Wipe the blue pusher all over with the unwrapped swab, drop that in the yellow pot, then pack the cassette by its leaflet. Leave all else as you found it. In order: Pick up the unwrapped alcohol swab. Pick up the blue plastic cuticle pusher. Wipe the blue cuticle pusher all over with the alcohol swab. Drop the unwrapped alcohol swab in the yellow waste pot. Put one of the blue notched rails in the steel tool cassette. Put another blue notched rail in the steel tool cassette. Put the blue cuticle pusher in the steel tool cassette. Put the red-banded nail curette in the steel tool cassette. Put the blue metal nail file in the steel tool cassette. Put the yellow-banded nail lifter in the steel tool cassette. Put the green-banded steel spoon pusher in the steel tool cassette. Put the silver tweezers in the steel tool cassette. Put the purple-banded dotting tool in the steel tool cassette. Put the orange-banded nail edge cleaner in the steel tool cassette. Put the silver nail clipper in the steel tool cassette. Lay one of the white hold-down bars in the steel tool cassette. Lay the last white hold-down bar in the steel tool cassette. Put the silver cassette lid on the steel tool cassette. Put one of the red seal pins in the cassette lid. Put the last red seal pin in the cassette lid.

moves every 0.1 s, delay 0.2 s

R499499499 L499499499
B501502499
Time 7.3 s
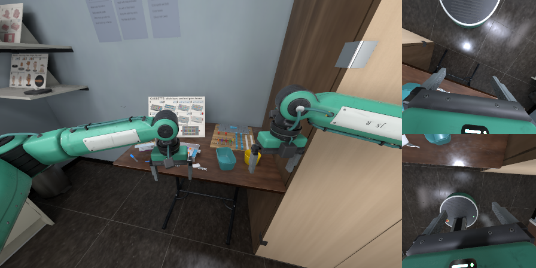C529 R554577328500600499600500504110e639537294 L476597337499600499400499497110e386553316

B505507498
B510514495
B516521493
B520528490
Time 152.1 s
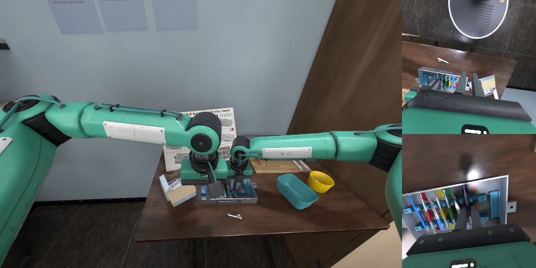C529 R537627350500600499600501502011e620546316 L502589312499600500400499498014e410530322

R529489526e511497491
R541495537501500499500
R547498543
R548499544
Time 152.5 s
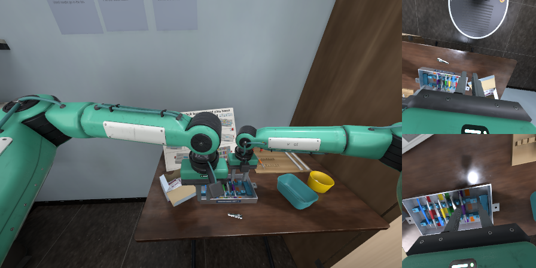C529 R542618355499600499600501502042e623543312 L502589312499600500400499498014e410530322

R548499544
R547499543
R543499539e497503503
R538499534
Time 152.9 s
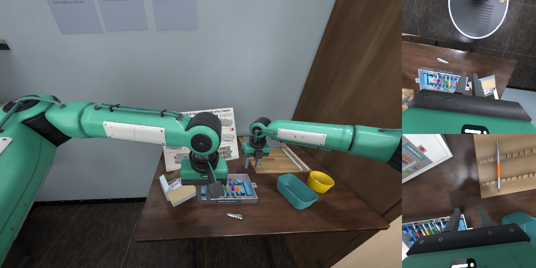C529 R561618373500600499600500502042e627546309 L502589312499600500400499498014e410531322

R527499525
R517499516
R507499507501499499500
hold
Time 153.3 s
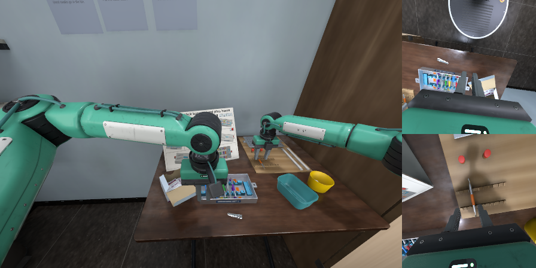C529 R579618389500600499600500502042e627547310 L502589312499600500400499498014e410530322

R499498499
hold
hold
hold
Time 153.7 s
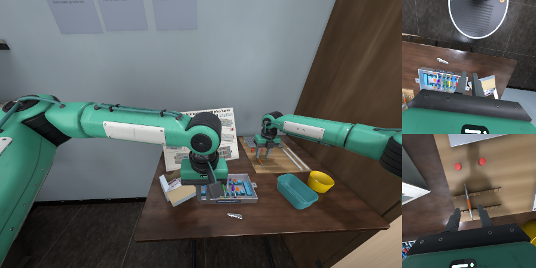C529 R582618392500600500600500503042e626548311 L502589312499600500400499498014e410530322

R499506499500500500476
R499513499
R500515499
R499512499
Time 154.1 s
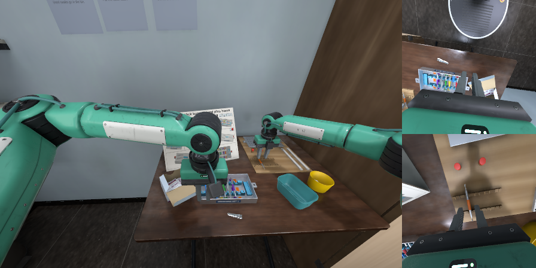C529 R582620392500600500600500503018e626548311 L502589312499600500400499498014e410530322

R499511499
R499510499
hold
R499501499
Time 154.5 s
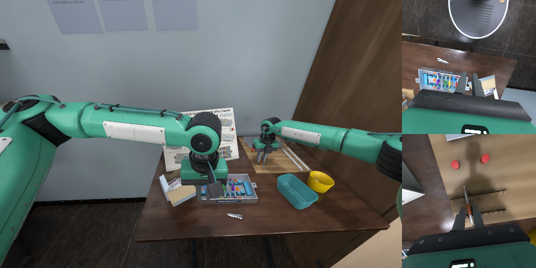C529 R582626392500600500600500503018e626551312 L502589312499600500400499498014e410530322

hold
R499499499500500500482
hold
hold
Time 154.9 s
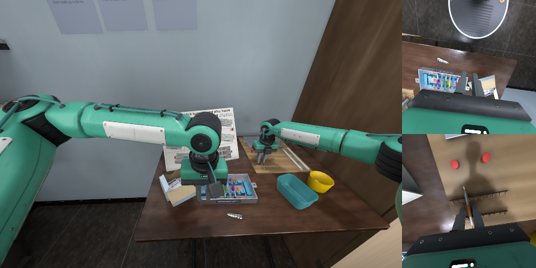C529 R582627392500600500600500503014e626552312 L502589312499600500400499498014e410530322

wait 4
R500488499
R499478498
R494476494
R488480487
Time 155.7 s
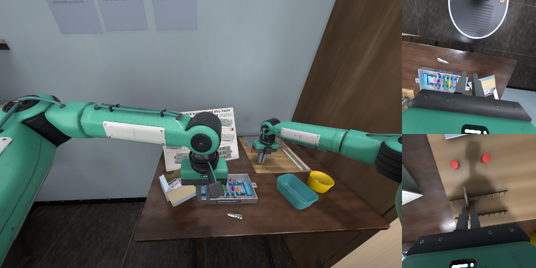C529 R582625392500600500600500503007e626551312 L502589312499600500400499498014e410530322

R476488475500500500500e503492496
R465494465e503490495
R459499458
R456499455
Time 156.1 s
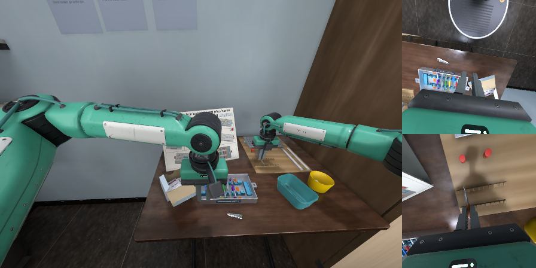C529 R577617387500600500600500503007e628547309 L502589312499600500400499498014e410530322

R455499454
R455499455
R457499457499501501500
R462500461e489494508
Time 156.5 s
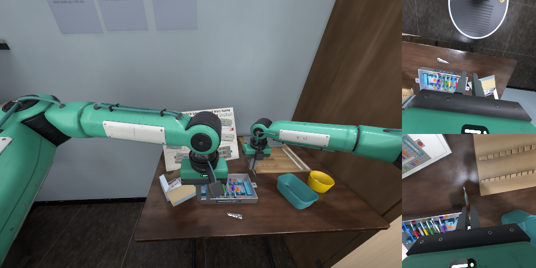C529 R559617369500600501600500503007e628544308 L502588312499600500400499498014e410530322

R471504470
R480507480
R489506490
hold
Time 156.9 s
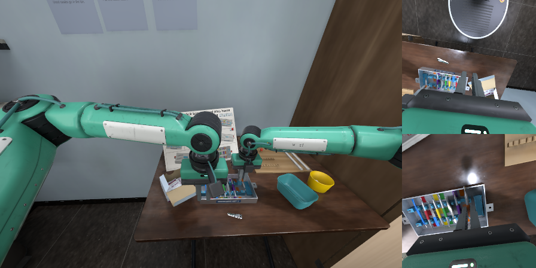C529 R544618353500600500600500502007e625542311 L502588312499600500400499498014e410530322

R499499498
hold
R500500499
R500507500
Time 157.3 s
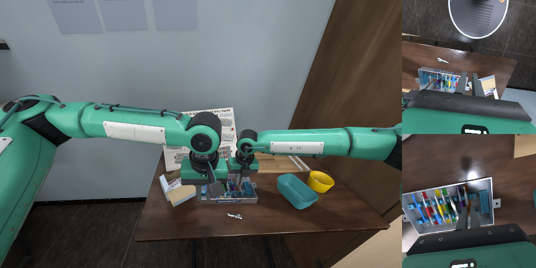C529 R542620351500600499600500502007e624543312 L502588312499600500400499498014e410530322

R499514500500500499500
R499516499
R499515499
R500509499
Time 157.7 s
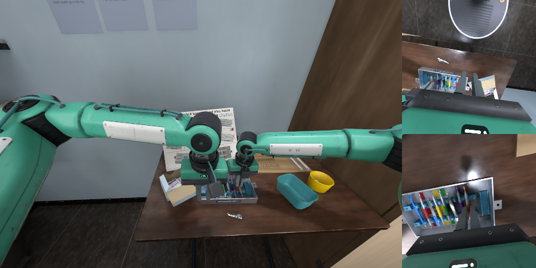C529 R542622351500600499600500502007e623544313 L502588312499600500400499498014e410530322

R500502499500500500510
R500499499500500500504
hold
hold
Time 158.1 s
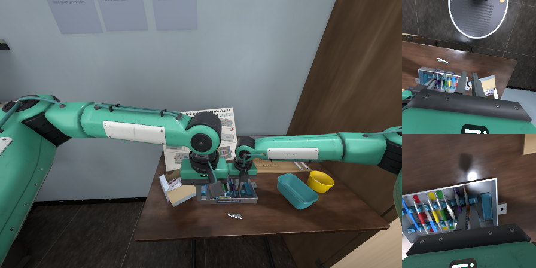C529 R542627351500600499600500502007e623546313 L502588312499600500400499498014e410530322

hold
hold
R499487499 L503503500500505500528
R500476500500501500531 L507507502500512500500
R505474502500507500500 L511512503500519500500
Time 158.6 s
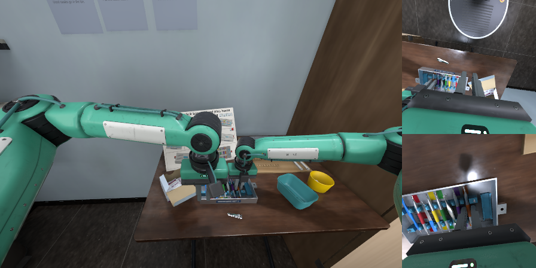C529 R542627351500600499600500502011e623546313 L502588312499600500400499498014e410530322

R512480506500515500500e506491493 L514516504500525500500
R522489512500524500500e510493490 L517519506501529500500
R530496517500531500500 L519520506501531500500
R535499519500535500500 L520521506500532500500
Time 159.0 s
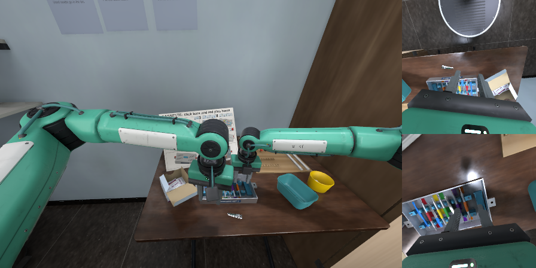C529 R544618352500600499600500491042e625543311 L507593314499600499403500524042e415535325

R536499520500536500500 L520521506500532500500
R535499520501536499500 L519521506501532499500
R535499520501535499500e508500492 L519521506501533499500e518516505
R535498520500535500500 L519521506500533500500
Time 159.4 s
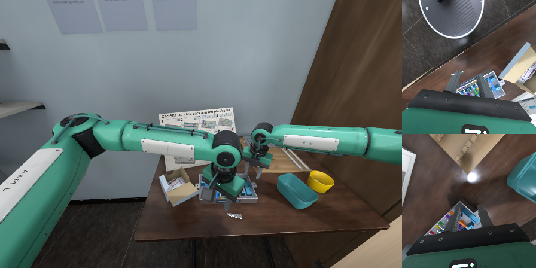C529 R558617360499600499584500445042e631543305 L515603316499600499424500565042e423544328

R535498520500536500500 L519520506500532500500
R535500519500536499500 L519521506501532499500
R535499519501535499500 L517522506501532499500
R535498520501535499500e502501498 L513522504501530500500
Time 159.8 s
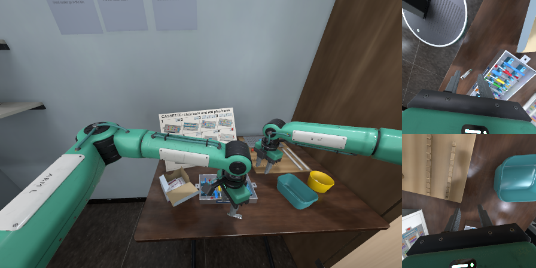C529 R575618371500600499538499407042e635544302 L525613320499600499469500595042e431551330

R535498520501536500500e500499500 L510519503501526500500
R535498520500536500500 L506515502500520500500
R535499520500535499500 L504511501500514500500
R535499519500535499500 L502506500500507499500
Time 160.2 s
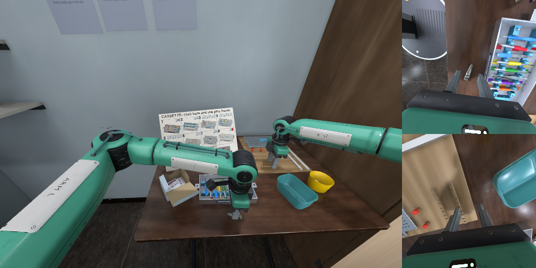C529 R589618378500600499492499400042e636544300 L530621322499600500506500600042e438558331

R535499519501536500500
R535498520501536500500 L499498499501500500500
R535498520501535499500e491501510 L499498499
R535499520500535499500 L499499499500500500500
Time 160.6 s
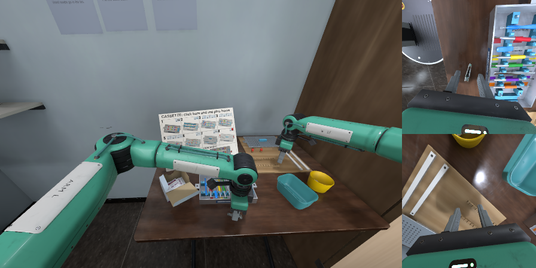C529 R606618388499600499437499422042e636546301 L531625322500600499519501598042e439560331

R534498520501535499500
R533499519501534499500
R531499517501532500500
R523502512500525500500
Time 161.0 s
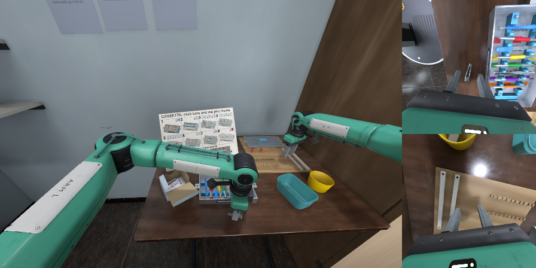C529 R621618397500600499407500464042e632546305 L531624322500600500519500598042e439560331

R514504507500517499500
R506503503500508499500
hold
hold
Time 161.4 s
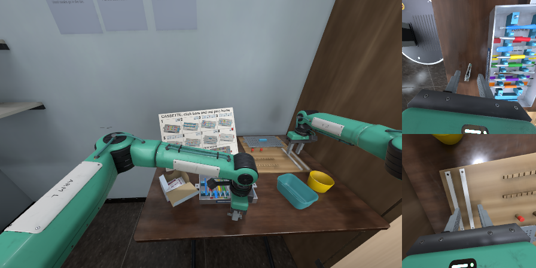C529 R630619402500600499400500495042e628549309 L531624322500600500519500598042e439560331

hold
hold
hold
R498498498
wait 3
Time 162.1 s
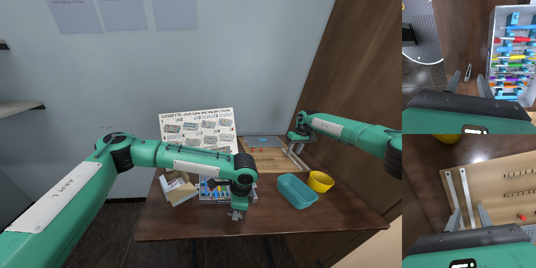C529 R630619402500600499400500497042e627550310 L531624322500600500519500598042e439560331

L499501499500501500482
L499503499
L499504499500502500500
L499505498501503500500
L499505498501503499500
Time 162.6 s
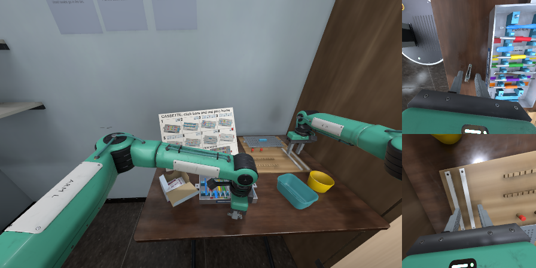C529 R630619402500600499400500497042e628550310 L531625322500600500520500598024e439560331

L499505499
L499505499500501500500
L500505499
L500505499
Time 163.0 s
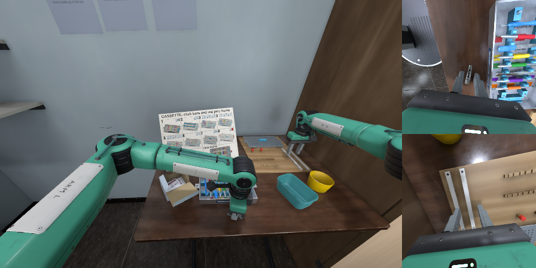C529 R630619402500600499400500497042e627550310 L531627322500600500523500597024e438562331

L499505499e501501500
L499505499
L499504499
L499505499
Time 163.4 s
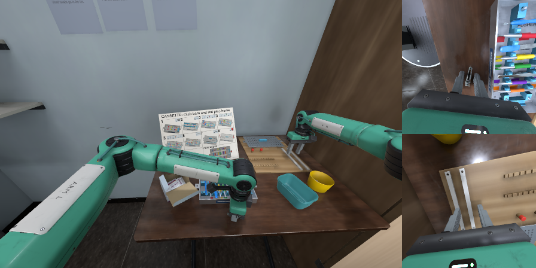C529 R630619402500600499400500497042e627550310 L531630322500600500524500597024e439563331

L499499499
hold
hold
hold
